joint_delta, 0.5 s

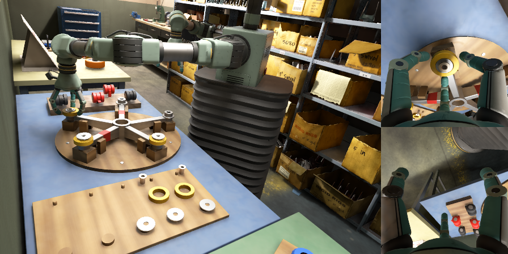R joints 90 36 -78 117 -129 126 127, 428 -144 199, 0 0 -100, 0 100 0, 142, tips 0 -82 147, 71 41 147, -71 41 147. L joints 90 51 -100 63 -115 96 -76, 575 458 92, 2 -1 -100, 53 -85 1, 67, tips 0 42 146, 36 -21 146, -36 -20 146. Torso joints 351. Base. Camera -177 1191 523, 29 -86 -42, -92 -37 12

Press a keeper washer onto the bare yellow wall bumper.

R500500500501500500501500 L563580483602481551498490t500495500i496502500m505502500 B500500500
